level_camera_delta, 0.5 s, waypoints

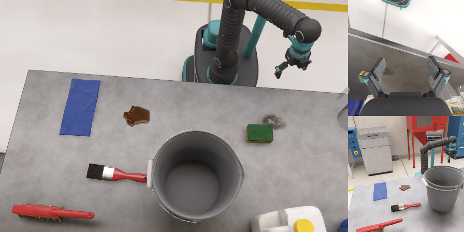R 447 1125 613, 6 99 -10, 95 -3 32, 96. Camera 2090, 0 93 36, 100 0 0

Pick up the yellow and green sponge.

R468492433493458507497
